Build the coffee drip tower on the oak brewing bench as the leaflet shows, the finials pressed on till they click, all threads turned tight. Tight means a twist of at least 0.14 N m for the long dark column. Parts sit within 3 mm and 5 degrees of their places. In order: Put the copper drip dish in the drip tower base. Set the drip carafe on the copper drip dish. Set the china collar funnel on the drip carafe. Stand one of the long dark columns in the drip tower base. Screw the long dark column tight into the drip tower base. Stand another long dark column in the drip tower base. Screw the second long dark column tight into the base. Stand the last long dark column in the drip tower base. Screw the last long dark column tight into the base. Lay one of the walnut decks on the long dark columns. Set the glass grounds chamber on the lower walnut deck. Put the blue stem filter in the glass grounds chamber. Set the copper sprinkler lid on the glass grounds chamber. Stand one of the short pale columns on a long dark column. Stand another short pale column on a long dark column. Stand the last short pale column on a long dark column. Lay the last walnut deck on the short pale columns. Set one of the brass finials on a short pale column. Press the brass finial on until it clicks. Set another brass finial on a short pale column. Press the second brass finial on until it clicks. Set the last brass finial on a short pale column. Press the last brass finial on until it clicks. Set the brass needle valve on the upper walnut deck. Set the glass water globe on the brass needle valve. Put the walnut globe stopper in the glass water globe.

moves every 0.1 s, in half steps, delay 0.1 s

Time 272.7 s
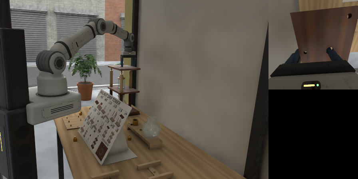C513 R490557682501600500412501452094e443484602

R500508500
R500508500
R498508499
R498508499
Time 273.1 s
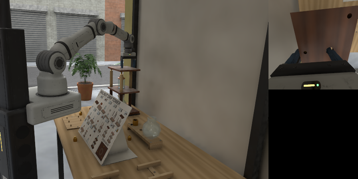C513 R490559682501600500412501452094e443485603

R498508499
R501508498
R499510497
R499510497
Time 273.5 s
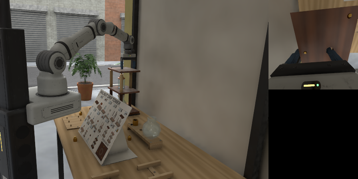C513 R490561682501600500412501452094e443485603

R498508499
R500508500
R500508500
R498506499
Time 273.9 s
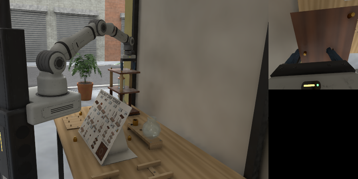C513 R490563682500600500412501452094e443486603

hold
R500498500500500500500
hold
hold
hold
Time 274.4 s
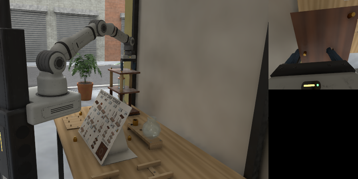C513 R490563682500600500412500452094e444486603

hold
hold
R500500500501498498510
R500500500501498498506
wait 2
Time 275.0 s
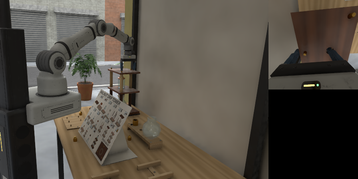C513 R490563682501600501413501451100e443486603

hold
hold
R498480499
R498460499
R492430497
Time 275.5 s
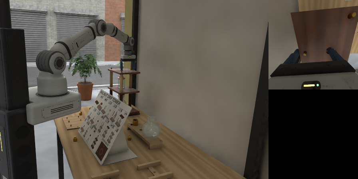C513 R490562682501600500413501451100e443485603

R482414491
R454416483500498500500
R426438471
R406474462500496500500
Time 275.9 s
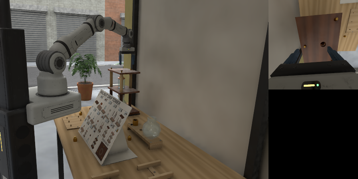C513 R486547680501600501413501451100e440477600

R399506458500496500460
R399526458499494502460
R398532460499494502460
R398532460
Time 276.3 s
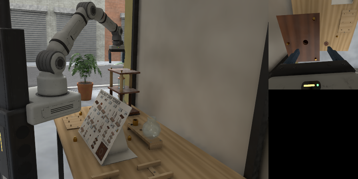C513 R466546672501600501414501448100e428461591

R398532460500496500500
R399534461500494500460
R403540463499494502460
R413556465499494502500
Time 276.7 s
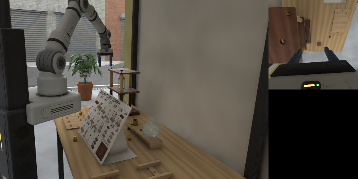C513 R443554663501600501417502445071e416452584

R426574471
R442592476
R452600482500498500500
R458604484
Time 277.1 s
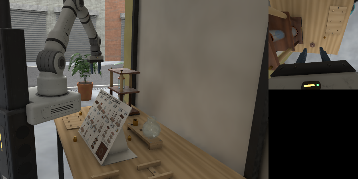C513 R429568658501600501418501443044e412453586

R458604484500496500500
R458604484
R458602484
R458602484
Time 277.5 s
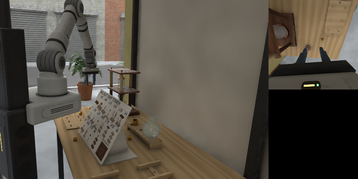C513 R421589655501600500419501441044e410460596

R458602484502498501500
R458604484
R458602484500498500500
R461594483500498500500
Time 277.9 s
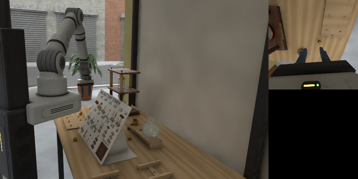C513 R411614652501600501419501441044e406475609

R466582486
R476562490
R483540494
R490518496
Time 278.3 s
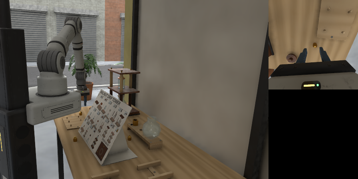C513 R405628649501600501420501440044e403483614

R498506499
hold
hold
hold
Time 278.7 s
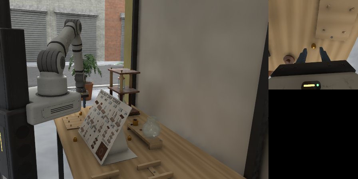C513 R404631649501600501420501440044e402485615

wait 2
R497510501
R494526501
R494544501
R496552502
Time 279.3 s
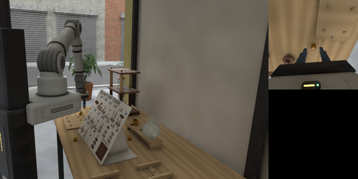C513 R404633649501600501420501440044e402487616

R499548502
R500536500
R500518500
hold
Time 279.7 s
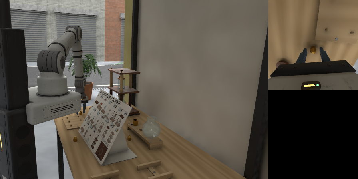C513 R403643649501600501420501440044e402496620

hold
R498500499500500500468
hold
hold
